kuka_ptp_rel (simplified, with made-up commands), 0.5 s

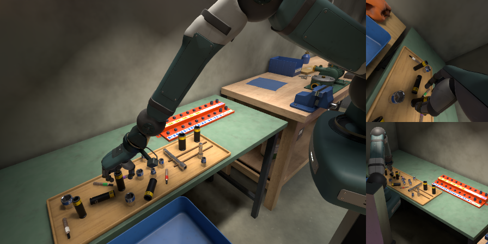R joints -24 52 95 -7 -21, 644 262 102, 16 -16 -97, 76 65 1, 26, tips 15 19 124, 15 75 126, 6 44 74. Torso joints 758. Base. Camera 239 556 554, 44 -75 -49, -87 -49 -3

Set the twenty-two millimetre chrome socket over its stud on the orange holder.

PTP_REL {A1 -2.39, A2 1.69, A3 4.77, A4 -7.65, A5 -8.08}
GRIP(25.7)
